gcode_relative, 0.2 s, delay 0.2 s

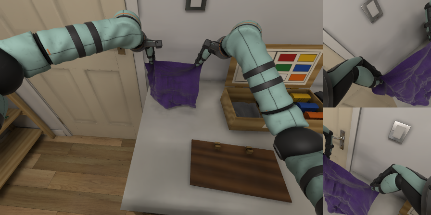R 687 -80 256, 12 43 -90, 99 1 13, 0, tips 11 36 105, 18 39 104, 4 40 107. L 690 94 258, 14 -18 -97, -99 1 -14, 0, tips 11 -34 104, 18 -39 104, 4 -41 106. Base. Head 5 38. Camera 160 8 563, 68 7 -73, 9 -100 -1

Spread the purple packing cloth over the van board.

T1 G91 G1 X-4.3 Y-0.3 Z-7.8 A0.0 B-0.4 C-0.5 S0.0
T2 G91 G1 X-5.5 Y0.3 Z-8.7 A0.0 B0.0 C0.0 S0.3
